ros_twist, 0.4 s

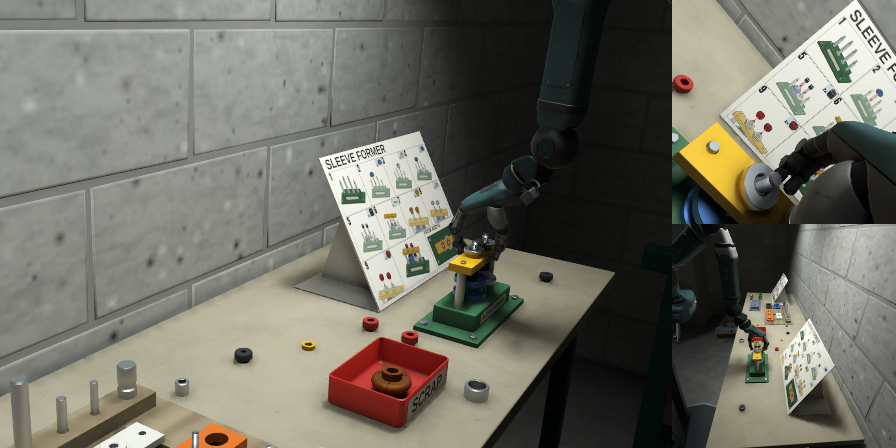R 455 -142 130, -3 -12 -99, 98 -20 -1, 46, tips 15 17 125, 24 78 126, 7 78 126. Base. Camera 268 1162 555, 32 -90 -29, -93 -35 6

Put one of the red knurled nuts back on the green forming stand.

twist: {linear: {x: -0.008, y: -0.039, z: 0.038}, angular: {x: 0.14, y: -0.05, z: -0.31}}
gripper: {position: 0.052}
thumb: {thumb_x: 0.000, thumb_y: 0.010, thumb_z: 0.001}
index: {index_x: 0.000, index_y: -0.007, index_z: 0.000}
middle: {middle_x: -0.002, middle_y: -0.010, middle_z: 0.000}
cmd_vel: {linear: {x: 0.000, y: 0.000}, angular: {z: 0.000}}
